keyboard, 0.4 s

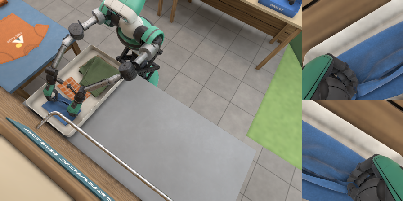R -638 1210 537, 12 99 -12, -57 -3 -82, 0, tips 17 48 118, 21 60 124, 4 60 123, -12 61 121, -28 63 109. L -491 1208 444, -16 98 8, 57 3 82, 0, tips 18 -52 117, 21 -58 123, 4 -57 122, -13 -59 121, -28 -62 109. Base. Camera 1234, 5 91 41, 100 -6 0

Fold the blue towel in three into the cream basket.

R> a2 r1 s4 thumb 0 5 -2 index 1 -3 -1 middle 1 -4 0 ring 0 -3 0 little 0 -2 0 L> a3 r1 s3 thumb -1 -4 -2 index 0 4 -1 middle 0 3 -1 ring 0 2 0 little 0 2 0
